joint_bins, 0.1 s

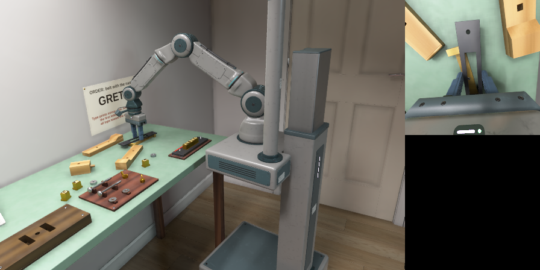R joints -14 49 5 84 -6 48 -65, 626 177 28, 0 -1 -100, 100 -5 0, 40. Torso joints 492. Base. Camera -496 1050 545, 59 -73 -35, -79 -62 -4

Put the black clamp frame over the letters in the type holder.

129 126 128 128 128 130 128 70 128 128 128 128
